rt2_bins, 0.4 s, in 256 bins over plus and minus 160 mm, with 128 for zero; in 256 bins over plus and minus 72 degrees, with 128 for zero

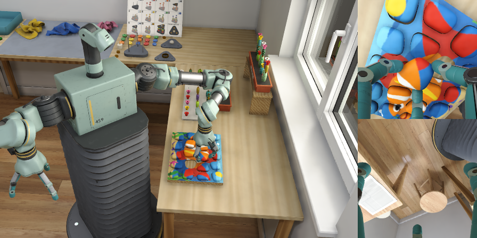R 279 -358 262, 0 0 -100, 17 99 0, 142, tips 0 -82 147, 71 41 147, -71 41 147. L 347 320 72, 1 1 -100, 30 -95 0, 49, tips 0 33 146, 28 -16 145, -28 -16 146. Base. Camera 1162 -453 1181, -61 48 -63, 60 80 2

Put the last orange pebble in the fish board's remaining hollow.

0 128 128 128 128 128 128 0 128 128 128 128 128 128 128 128 128 116 106 120 128 127 129 193 128 128 128 128 128 128 128 128 128 128 128 128
